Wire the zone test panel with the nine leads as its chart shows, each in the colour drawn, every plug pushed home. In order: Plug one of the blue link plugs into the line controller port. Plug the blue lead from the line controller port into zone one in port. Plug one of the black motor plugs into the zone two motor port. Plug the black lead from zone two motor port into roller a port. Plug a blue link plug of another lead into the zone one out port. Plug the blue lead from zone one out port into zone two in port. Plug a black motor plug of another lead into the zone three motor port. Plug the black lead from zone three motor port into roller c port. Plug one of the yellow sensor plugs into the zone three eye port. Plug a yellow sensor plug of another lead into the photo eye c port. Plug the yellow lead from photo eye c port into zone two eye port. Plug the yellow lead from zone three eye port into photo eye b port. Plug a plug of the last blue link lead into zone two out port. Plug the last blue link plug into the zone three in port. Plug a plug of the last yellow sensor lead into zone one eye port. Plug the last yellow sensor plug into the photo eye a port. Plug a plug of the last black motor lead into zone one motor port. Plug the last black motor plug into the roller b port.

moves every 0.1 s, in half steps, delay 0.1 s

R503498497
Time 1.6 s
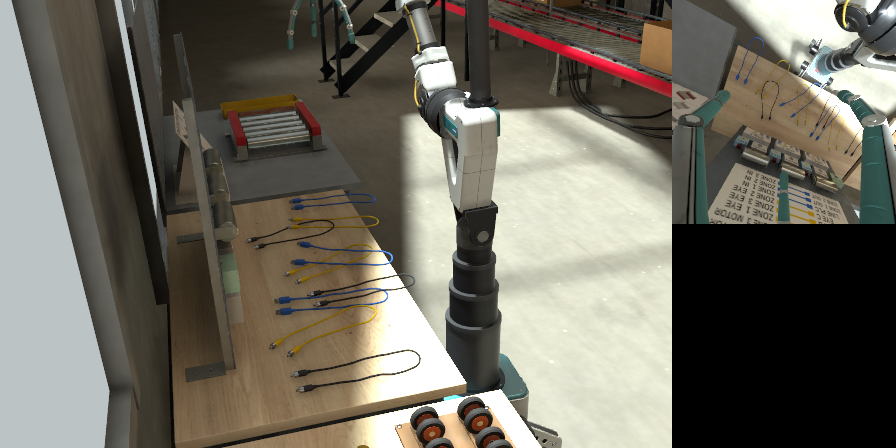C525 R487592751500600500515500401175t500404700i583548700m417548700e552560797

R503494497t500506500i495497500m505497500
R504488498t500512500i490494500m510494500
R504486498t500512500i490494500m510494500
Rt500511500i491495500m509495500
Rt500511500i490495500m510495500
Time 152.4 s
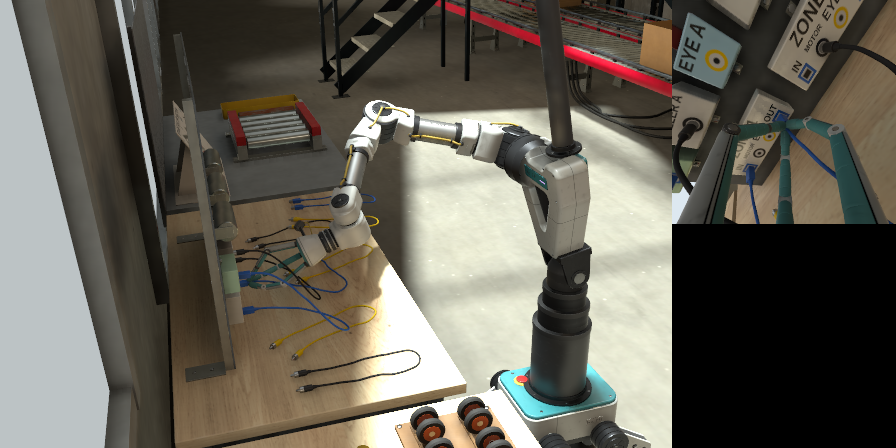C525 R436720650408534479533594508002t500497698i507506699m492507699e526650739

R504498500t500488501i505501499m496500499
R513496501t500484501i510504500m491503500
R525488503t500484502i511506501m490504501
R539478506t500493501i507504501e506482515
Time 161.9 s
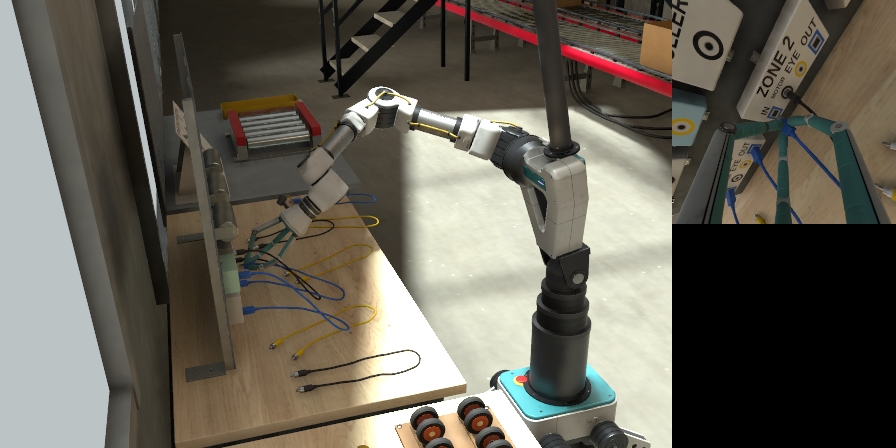C525 R433719672422560482559580513009t500493698i512505699m489505699e530645758

hold
R494500496502502504500i482496493
R486502493503504507500
R483504490503504507500m519496493
R485502491
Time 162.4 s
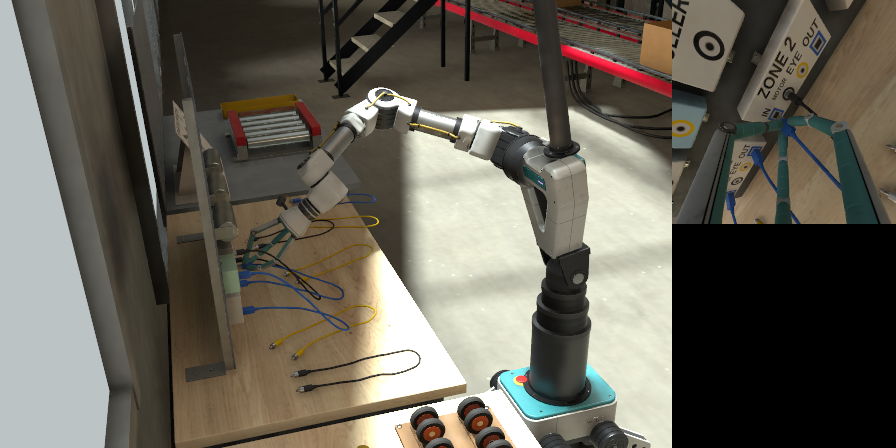C525 R431720671420558484557581513009t500493698i512505699m489505699e529645756

R489498494
R488496496
R488496496
R488496496
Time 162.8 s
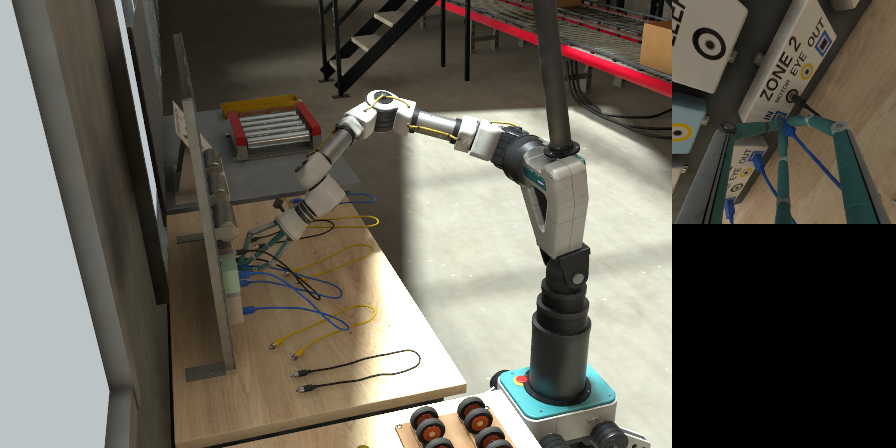C525 R429720670420558485556581513009t500494698i512506699m489505699e529646754

Rm519496493
Ri482494493
Rt500501500
hold
hold
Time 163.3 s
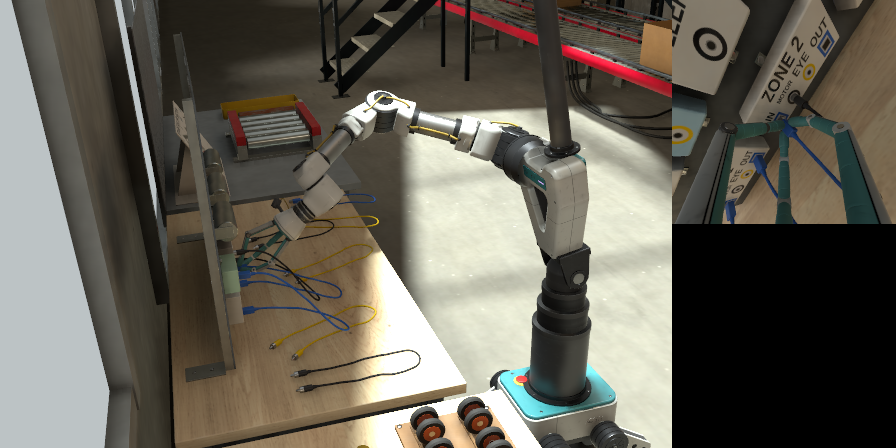C525 R428720670420558485557581513009t500495697i512507699m489507699e529646754

Rt500504499i474488489m526490489
R493498499t500505499i472488488m528489488
Rt500505498i473488488m527490488
R490498497i474489489
R488498498m526490489
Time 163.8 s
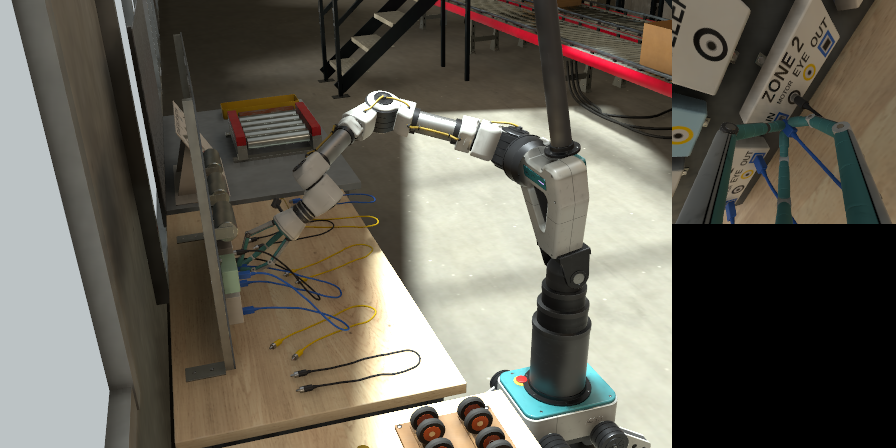C525 R428719670420558485557581513007t500496697i512507698m489507699e529646754

Ri474490489m526491489
R493496499t500504499
Ri474490489
hold
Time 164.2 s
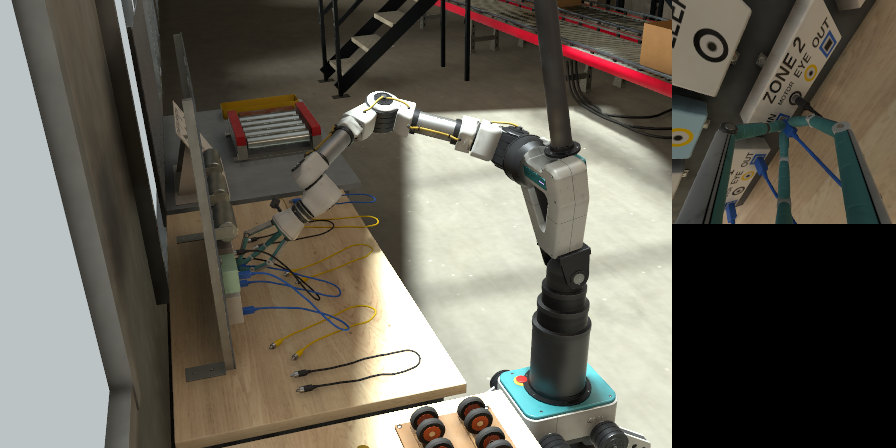C525 R427719670420558484557581513007t500496697i512507698m489506699e528647754

hold
hold
R497498499t500502499i486495495m514495495
R502498499t500499500i500500501m500500501
R506498500i501500500m499500500
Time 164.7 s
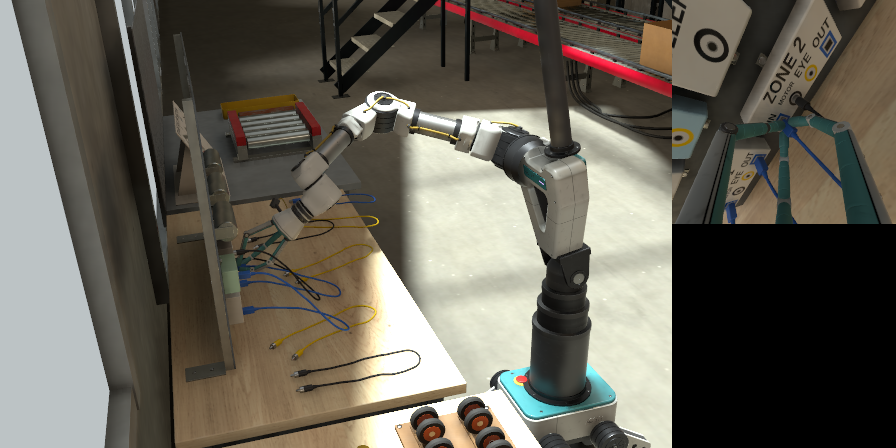C525 R427719670420558485557581513009t500495697i513507699m488507699e529647754

R509498501
Rt500499500i500500499m500500499
R508496499t500498500i501501500m500501500
Rt500495500i503503500m497503500
